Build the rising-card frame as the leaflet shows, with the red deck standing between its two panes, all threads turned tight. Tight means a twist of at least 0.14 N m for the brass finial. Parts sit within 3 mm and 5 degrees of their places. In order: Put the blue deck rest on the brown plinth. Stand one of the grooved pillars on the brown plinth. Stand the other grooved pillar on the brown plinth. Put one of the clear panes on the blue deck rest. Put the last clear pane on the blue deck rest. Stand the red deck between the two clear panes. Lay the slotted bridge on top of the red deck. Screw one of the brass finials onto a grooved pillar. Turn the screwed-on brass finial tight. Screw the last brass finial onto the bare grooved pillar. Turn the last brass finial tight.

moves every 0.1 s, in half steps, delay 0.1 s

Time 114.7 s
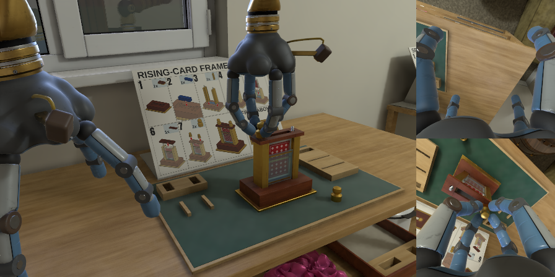C520 R523549400500600500407500464023t500479678i522500678m500521679r479500679e622448386 L451554335508600506496507400195t500610679i610500679m500390679r390500679e426498229

R502498498500402500500
R500496498500404500500
R500498496500404500500e480464516
R500498498500402500500
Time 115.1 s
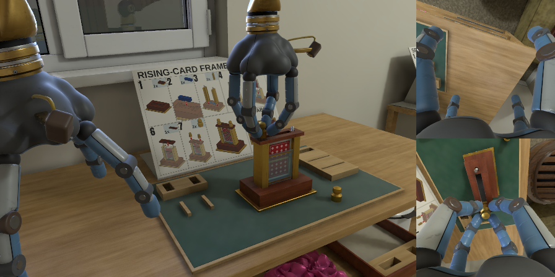C520 R523549400500600500465500406023t500479678i522500678m500521679r478500679e618436391 L451554335508600506496507400195t500610679i610500679m500390679r390500679e426498229

R500496498500402500500
R500498496500404500500e481468512
R502498498500406500500
R502498498500436500500
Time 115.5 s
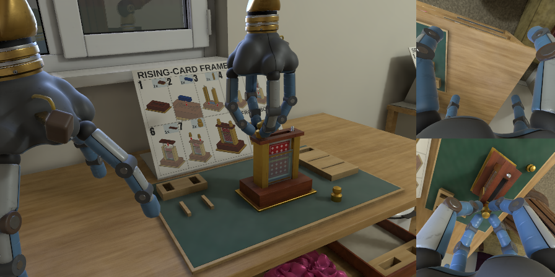C520 R523549400500600500529500404023t500479678i522500678m500521679r478500679e616430393 L451554335508600506496507400195t500610679i610500679m500390679r390500679e426498229

hold
hold
hold
R500498498500500500500t500504500i496500500m500496500r505500500
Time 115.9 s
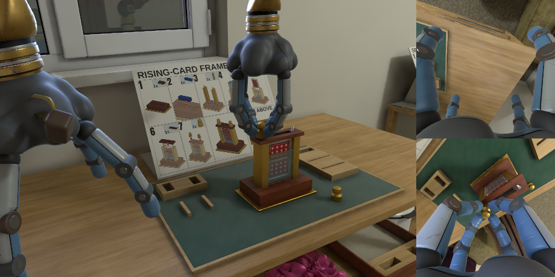C520 R524549400500600500555500416023t500479678i522500678m500521679r478500679e615428394 L451554335508600506496507400195t500610679i610500679m500390679r390500679e426498229

hold
Rt500504500i496500500m500495500r505500500
Rt500499500i499500500m500495500r506500500
Rt500502499i496500498m500497498r504500498
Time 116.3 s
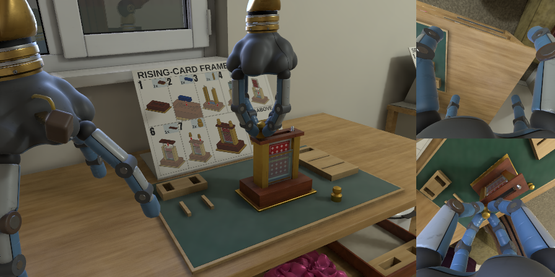C520 R523549400500600500555500417017t500482679i519500679m500518679r482500680e615428394 L451554335508600506496507400195t500610679i610500679m500390679r390500679e426498229

Rt500505497i492500495m500493495r508500495
R500500498500516500500i492500496m500494496r507500495
R500500498500554500500r506500496e500518496
R500500498500586500500r505500497
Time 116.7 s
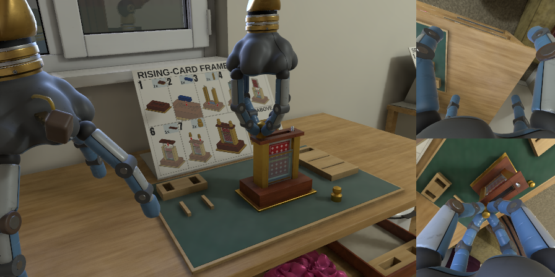C520 R523549400500600500546500411014t500483678i518500678m500516678r485500678e615428394 L451554335508600506496507400195t500610679i610500679m500390679r390500679e426498229

R500500498500598500500
R502500498500598500500e509536489
R500500498500598500500t500504498i492501496m500494497r506499497
R500500498500598500500t500505497m500493496r507499496
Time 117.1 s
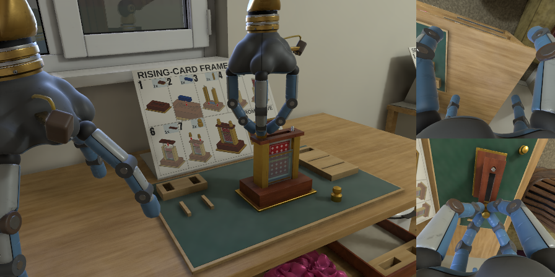C520 R524549400500600500475500403013t500483678i518500678m500516678r485500678e618435391 L451554335508600506496507400195t500610679i610500679m500390679r390500679e426498229

R500500496500598500500t500506497i490501495m500492496r508499496e510540485
R500500496500598500500i489500494m500491495r509499495
R500500498500598500500t500507497i488500494m500490495r510499495
R500498498500598498500e504542482
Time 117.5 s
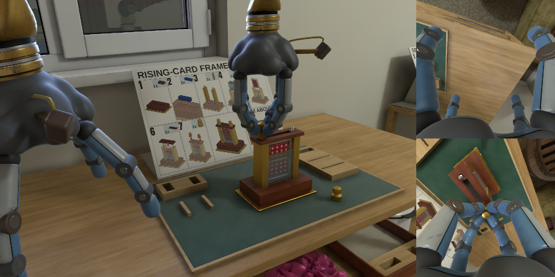C520 R524549400500600500415499447013t500484678i517500678m500516678r485500678e622444388 L451554335508600506496507400195t500610679i610500679m500390679r390500679e426498229

R500500496500598498500
R498500498502600500500
R500500498500602500500e503548476
R500500496500604500500
